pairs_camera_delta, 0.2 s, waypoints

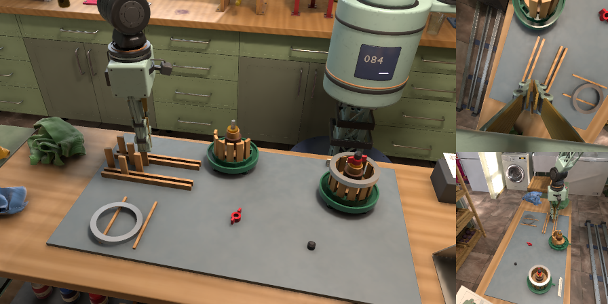R -215 -25 987, -1 78 62, 2 62 -78, 6. Camera 687, 1 -78 -62

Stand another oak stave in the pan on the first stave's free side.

position x=+1 y=-16 z=-12 rotation rx=+0.0 ry=-0.8 rz=-0.6 grip=-6
